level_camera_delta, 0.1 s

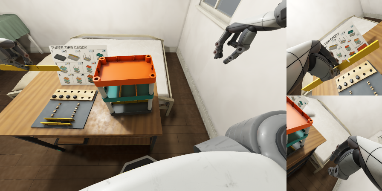R 292 205 340, -1 100 1, -28 -1 96, 19, tips 16 33 134, 26 68 135, 6 68 136, -10 43 71. L -505 268 375, 0 99 11, -2 11 -99, 0, tips 17 -42 134, 26 -57 135, 8 -57 135, -11 -38 69. Base. Head -17 52. Camera 626, 0 78 62, 100 0 0

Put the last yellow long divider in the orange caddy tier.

R500500501500500500500t500501500r500500500 L553484507499499501500t502479491i497511496m498510495r500500500 B500500500
